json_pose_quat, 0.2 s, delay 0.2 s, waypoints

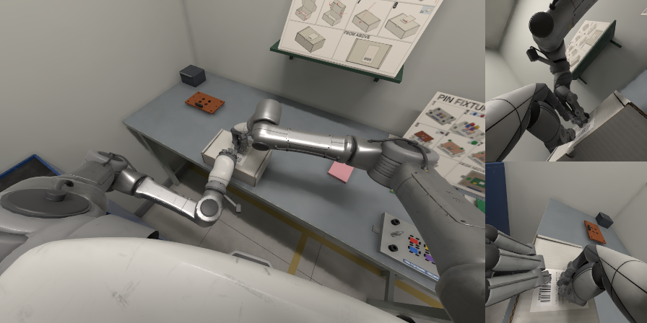R 540 157 893, -16 -2 -99, 58 80 -11, 0, tips 17 42 134, 25 52 134, 6 51 133, -11 53 130. L 480 167 913, 79 14 -60, -61 8 -79, 7, tips 16 -33 134, 17 -68 136, 7 -47 80, -11 -43 71. Base. Head 16 55. Camera 122 22 1439, 55 16 -82, 28 -96 0
{"right": {"position": [0.540, 0.157, 0.893], "rotation": [0.075, -0.311, -0.947, 0.035], "gripper": 0.000, "thumb": [0.017, 0.042, 0.134], "index": [0.025, 0.052, 0.134], "middle": [0.006, 0.051, 0.133], "ring": [-0.011, 0.053, 0.130]}, "left": {"position": [0.480, 0.167, 0.913], "rotation": [0.368, -0.628, 0.636, -0.255], "gripper": 0.007, "thumb": [0.016, -0.033, 0.134], "index": [0.017, -0.068, 0.136], "middle": [0.007, -0.047, 0.080], "ring": [-0.011, -0.043, 0.071]}, "base": [0.000, 0.000, 0.000], "head": [0.288, 0.959]}

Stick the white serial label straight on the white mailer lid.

{"right": {"position": [0.520, 0.172, 0.888], "rotation": [0.079, -0.408, -0.909, 0.028], "thumb": [0.018, 0.044, 0.133], "index": [0.025, 0.054, 0.135], "middle": [0.007, 0.053, 0.134], "ring": [-0.011, 0.056, 0.132]}, "left": {"position": [0.442, 0.188, 0.923], "rotation": [0.367, -0.625, 0.640, -0.256], "gripper": 0.009, "thumb": [0.016, -0.033, 0.133], "index": [0.016, -0.067, 0.136], "ring": [-0.011, -0.043, 0.070]}, "base": [0.000, -0.001, 0.001], "head": [0.278, 0.959]}
